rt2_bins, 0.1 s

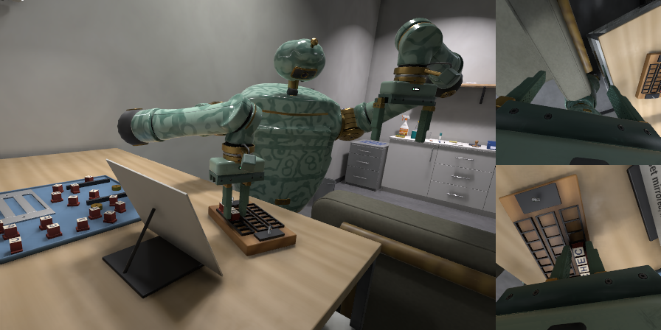R 515 -236 49, 0 0 -100, 30 -95 0, 27. L 512 142 231, 0 0 -100, 0 -100 0, 110. Base. Camera 1079 -331 301, -95 20 -24, 19 98 6

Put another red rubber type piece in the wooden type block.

0 127 128 129 128 128 128 182 128 128 128 128 128 128 0 128 128 128
